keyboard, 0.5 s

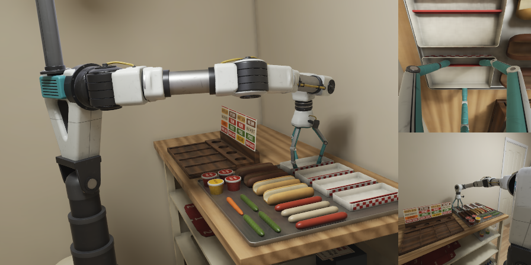R 332 480 1402, -2 100 8, -97 -4 25, 88, tips 0 -49 200, 43 25 200, -45 26 200. Base. Camera 504, -2 23 97, 100 10 0

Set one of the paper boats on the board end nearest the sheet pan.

> r22 w1 x21 thumb 0 5 -1 index -4 -1 0 middle 4 -3 1
